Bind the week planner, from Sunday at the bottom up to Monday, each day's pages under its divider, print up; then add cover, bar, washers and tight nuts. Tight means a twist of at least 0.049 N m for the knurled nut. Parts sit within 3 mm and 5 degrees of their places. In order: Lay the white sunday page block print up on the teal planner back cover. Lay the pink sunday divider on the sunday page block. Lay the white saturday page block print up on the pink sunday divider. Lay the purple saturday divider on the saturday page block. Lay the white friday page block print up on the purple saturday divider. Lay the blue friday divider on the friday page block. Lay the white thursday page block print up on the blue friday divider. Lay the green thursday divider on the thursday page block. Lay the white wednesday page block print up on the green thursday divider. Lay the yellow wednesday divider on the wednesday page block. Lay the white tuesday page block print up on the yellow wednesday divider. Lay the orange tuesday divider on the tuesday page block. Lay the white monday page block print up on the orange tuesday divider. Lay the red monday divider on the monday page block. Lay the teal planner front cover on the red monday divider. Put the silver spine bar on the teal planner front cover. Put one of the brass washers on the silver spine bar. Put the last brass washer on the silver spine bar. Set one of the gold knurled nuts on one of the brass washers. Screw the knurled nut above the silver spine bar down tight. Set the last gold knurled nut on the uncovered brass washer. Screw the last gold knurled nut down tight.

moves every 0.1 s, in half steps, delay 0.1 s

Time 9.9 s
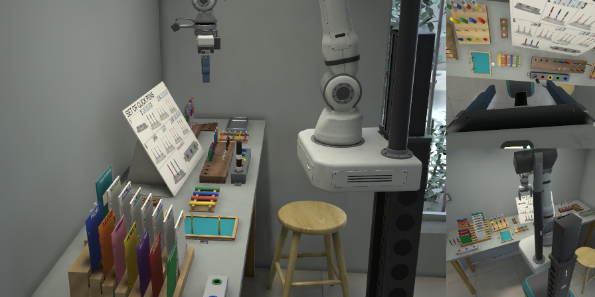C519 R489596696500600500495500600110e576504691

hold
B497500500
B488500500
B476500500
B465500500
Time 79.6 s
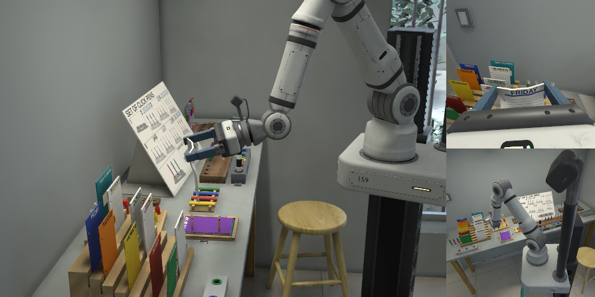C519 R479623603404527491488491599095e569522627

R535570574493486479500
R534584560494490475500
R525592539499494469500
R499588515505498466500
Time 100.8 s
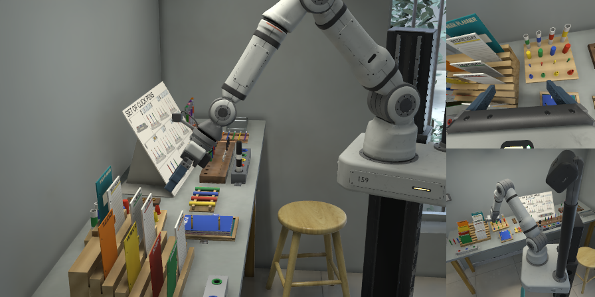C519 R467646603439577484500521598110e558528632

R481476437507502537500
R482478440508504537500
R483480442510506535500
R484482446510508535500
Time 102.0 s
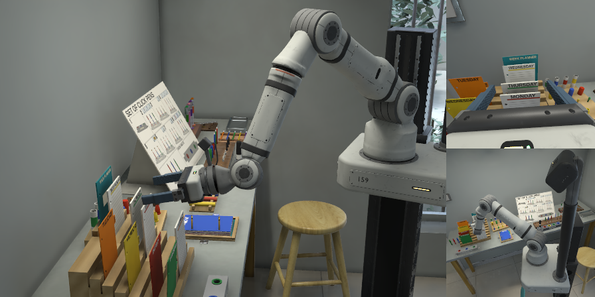C519 R458637572403520511511501599110e556548600

hold
R500500500500500500500
hold
hold
R496504501
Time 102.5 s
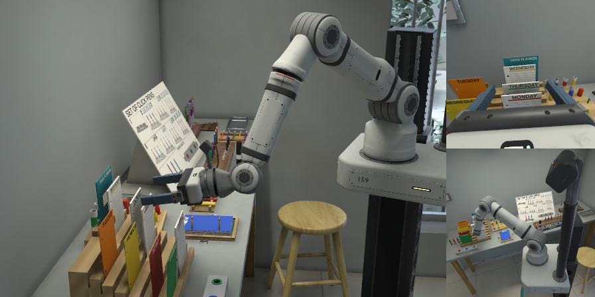C519 R458637571402517512512500599110e556550599

R490510502
R480518503
R474522504
R470518503
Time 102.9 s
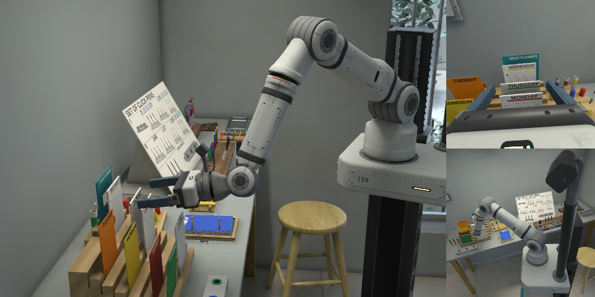C519 R455639572402518512512500599110e554552599

R470512505
R474506504
R482502502
R492500500
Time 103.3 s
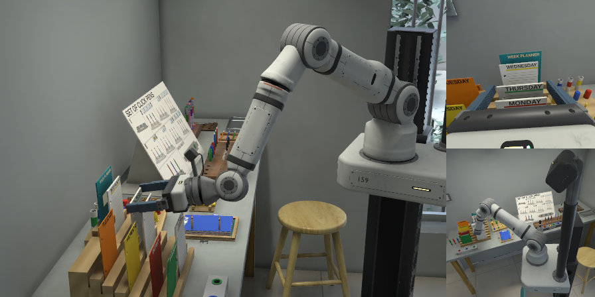C519 R449642573402517512513500599110e551556600

R498500500
hold
R500500502500500500484
hold
R500498500
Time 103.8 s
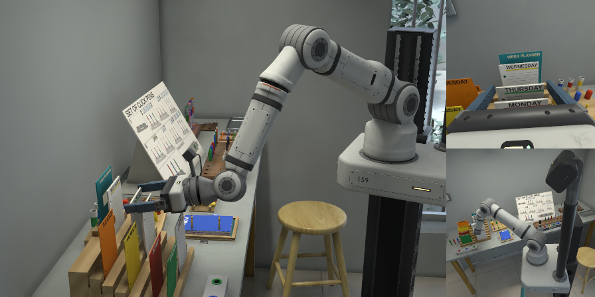C519 R448642573402518512512500599110e550557600

hold
hold
hold
hold
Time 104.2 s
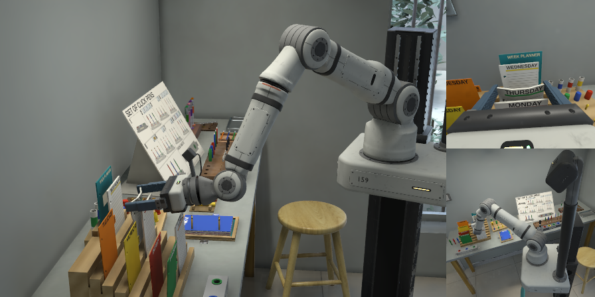C519 R448642573402518512512500599095e550557600

hold
R500490500
R500476500
R498456502
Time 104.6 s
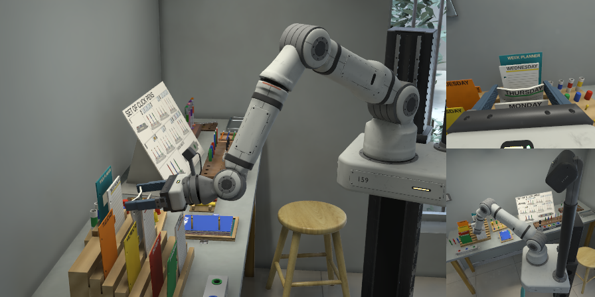C519 R448640572402517512512500599095e550556600

R498438502
R497416503
R496402501
R496394501502502500500
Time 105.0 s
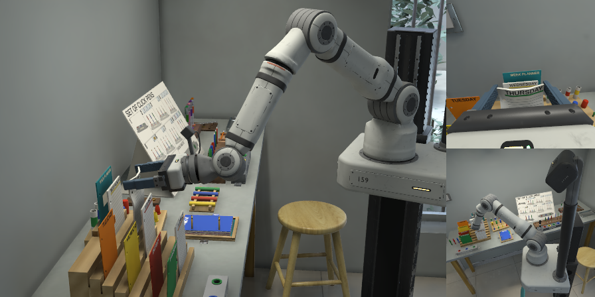C519 R447626573402517512512500599095e554548603

R499392504
R507398515502498500500
R519412530504494501500
R541452554508492500500
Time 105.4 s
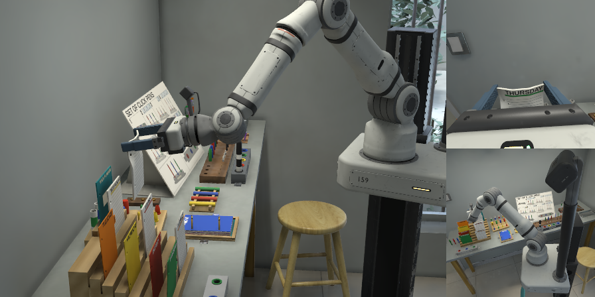C519 R448604575402518512512499599095e562535610

R557494571510490498500
R565518579510488498500
R566526581509488496500
R565532579507488494500
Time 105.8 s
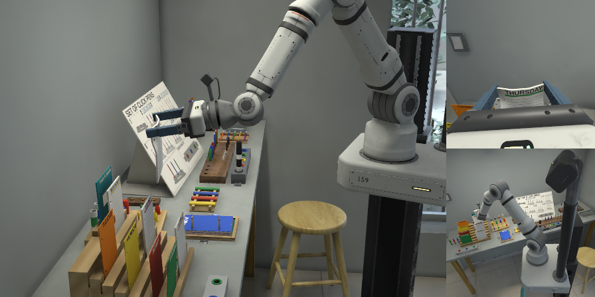C519 R460602590402518505503491600095e570523620

R563538578505488495500
R560548574504486491500
R556560567501484487500
R551572560497484486500
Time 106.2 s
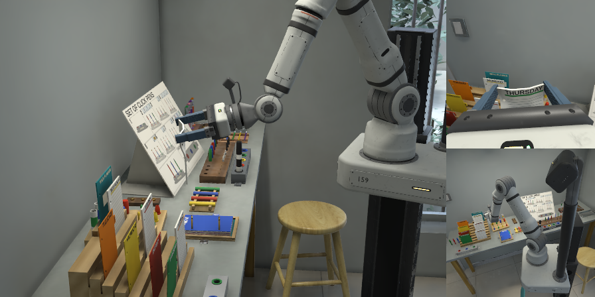C519 R474611606403524495492488599095e574518630

R545584553494484483500
R542592548491486479500
R541594544489488478500
R536598533492492475500
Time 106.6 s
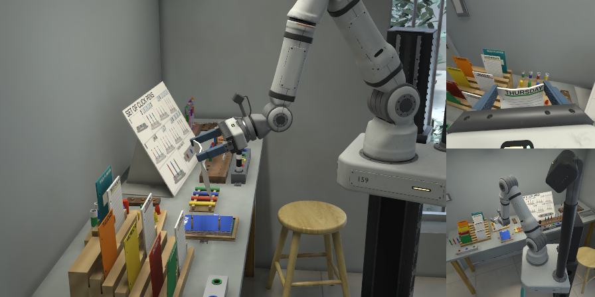C519 R484629618408536483480495598095e568519636

R525600521499494469500
R497592505505498466500
R470576495506502464500
R462558496502506465500
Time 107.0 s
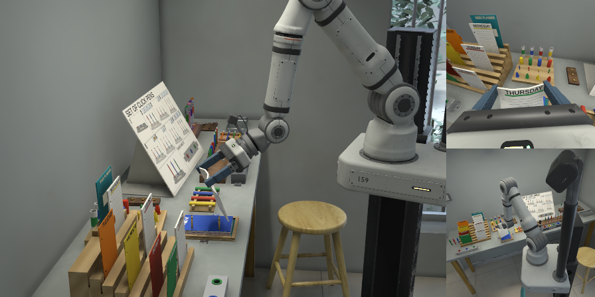C519 R486650621419555480477501597095e558526639

R470542505498510466500
R483530514494516466500
R488524517491520469500
R490522519491520469500
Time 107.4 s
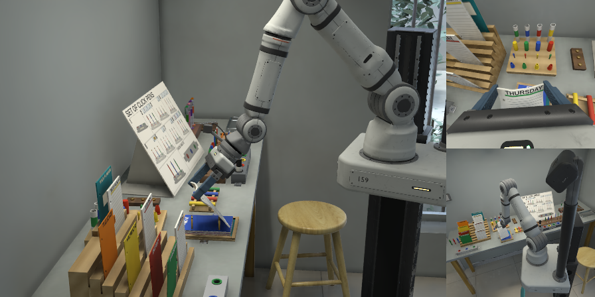C519 R480659622434574485486508599095e555529639

R492522518491520471500
R494522520493522471500
R498522519495524470500
R500522516495524470500
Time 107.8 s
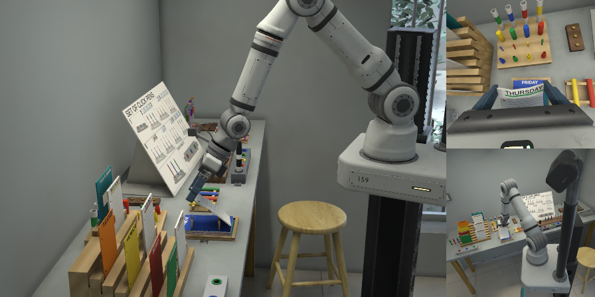C519 R479664626450586490505515599095e553531641

R502522518496524472500
R504520518498524472500
R506520517502524471500
R508518517503522470500
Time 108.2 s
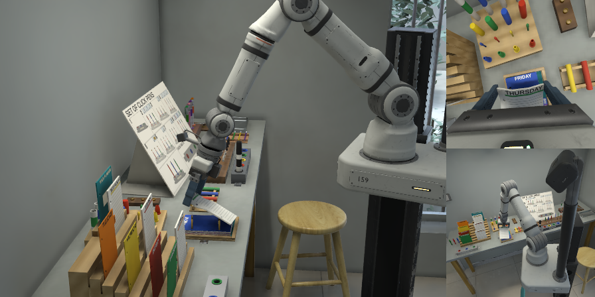C519 R480669630468595495526514596095e549534641

R510516516504522472500
R509514514504520474500
R507510511505518478500
R504508507503512485500
